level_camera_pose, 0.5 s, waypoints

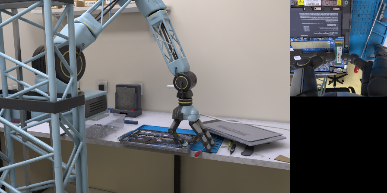R 176 438 1292, 3 100 2, 89 -2 -45, 14, tips 0 -20 158, 30 108 169, 0 17 159, -30 108 169. Camera 458, 0 17 98, 100 1 0
R544610573503600502589498455014t500500500i500500500m500500500r500500500

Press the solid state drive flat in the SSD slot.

R544608573502600501590498457000t500502499i500492504m500495499r500493504
